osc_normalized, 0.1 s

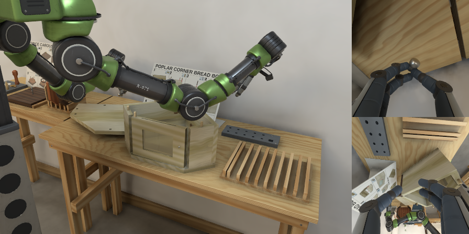R 679 -382 269, -17 44 -88, -92 -40 -3, 33, tips 0 -26 146, 12 25 146, -12 25 147. L 712 379 55, 15 -14 -98, 34 94 -8, 0, tips 0 9 144, 12 -10 147, -12 -1 143. Base. Camera -329 -918 654, 69 59 -42, 65 -76 2

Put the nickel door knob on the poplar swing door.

[0.000, 0.000, 0.000, 0.000, 0.000, 0.000, 0.46, 0.000, 0.000, 0.000, 0.000, 0.000, 0.000, 0.000, 0.000, 0.000, -0.015, -0.006, 0.016, 0.000, 0.000, 0.000, 1.00, 0.000, 0.000, 0.000, 0.000, 0.000, 0.000, 0.000, 0.000, 0.000, 0.000, 0.000, 0.000]
